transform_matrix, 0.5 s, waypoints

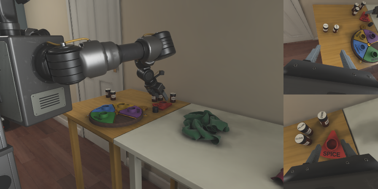R 713 -252 885, 62 -17 -77, -26 -96 0, 65. L 529 255 1026, 53 -38 -76, -58 -82 1, 65. Camera -319 -765 1237, 81 51 -28, 53 -85 -2
right matrix: 0.739 -0.262 0.620 0.713 -0.203 -0.965 -0.166 -0.252 0.642 -0.003 -0.767 0.885; gripper: 0.065
left matrix: 0.626 -0.575 0.527 0.529 -0.435 -0.818 -0.376 0.255 0.647 0.006 -0.762 1.026; gripper: 0.065

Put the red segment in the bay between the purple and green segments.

right matrix: 0.740 -0.263 0.620 0.725 -0.204 -0.965 -0.166 -0.256 0.641 -0.004 -0.767 0.852
left matrix: 0.626 -0.576 0.526 0.530 -0.438 -0.818 -0.373 0.253 0.645 0.003 -0.764 1.027
